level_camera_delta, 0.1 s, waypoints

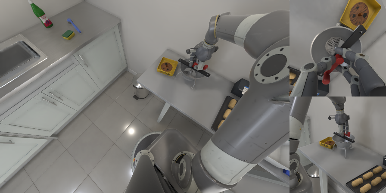R 348 554 504, 9 99 13, 0 -13 99, 19, tips 0 -17 173, 30 0 174, 0 26 178, -30 3 177. Camera 1577, 0 90 43, 100 0 0

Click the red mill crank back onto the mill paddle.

R500497502499500501486t500514495i500500500m500485496r500493497
